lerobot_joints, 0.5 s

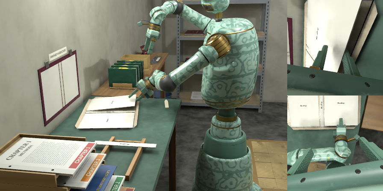R joints 128 6 -101 92 -100 88 -144, 463 58 339, 28 12 -95, 38 -93 0, 110. L joints 60 16 -85 91 35 -101 32, 563 59 37, 75 14 -64, -63 -11 -77, 36. Torso joints 337. Base. Camera 46 2109 749, 20 -93 -31, -98 -21 -3
{"right_j1.pos": 128.5, "right_j2.pos": 6.3, "right_j3.pos": -100.6, "right_j4.pos": 91.8, "right_j5.pos": -100.0, "right_j6.pos": 88.2, "right_j7.pos": -144.4, "right_grip.pos": 100, "left_j1.pos": 59.5, "left_j2.pos": 16.0, "left_j3.pos": -84.9, "left_j4.pos": 91.2, "left_j5.pos": 34.8, "left_j6.pos": -100.7, "left_j7.pos": 31.8, "left_grip.pos": 32, "t1.pos": 337.4, "forward.pos": 0.0, "left.pos": 0.0, "turn_left.pos": 0.0}

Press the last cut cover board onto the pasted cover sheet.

{"right_j1.pos": 128.5, "right_j2.pos": 6.3, "right_j3.pos": -100.6, "right_j4.pos": 91.8, "right_j5.pos": -100.0, "right_j6.pos": 88.2, "right_j7.pos": -144.4, "right_grip.pos": 100, "left_j1.pos": 59.3, "left_j2.pos": 16.1, "left_j3.pos": -83.4, "left_j4.pos": 91.9, "left_j5.pos": 38.8, "left_j6.pos": -101.7, "left_j7.pos": 30.4, "left_grip.pos": 32, "t1.pos": 337.4, "forward.pos": 0.0, "left.pos": 0.0, "turn_left.pos": 0.0}
